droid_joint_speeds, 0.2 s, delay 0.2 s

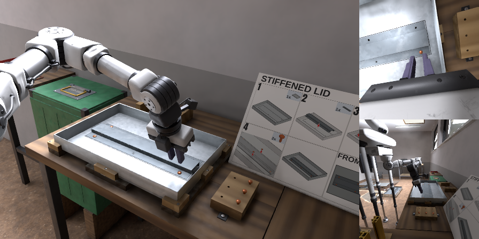R joints -46 96 94 133 108 87 -101, 649 -108 88, 35 7 -93, 22 -98 1, 19. Torso joints 641. Base. Camera 188 -538 540, 65 60 -47, 70 -72 5

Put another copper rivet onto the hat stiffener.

[0.68, -0.04, 0.03, -0.48, -0.02, 0.08, -0.18, 0.83, 0.000, 0.000, 0.000, 0.00]
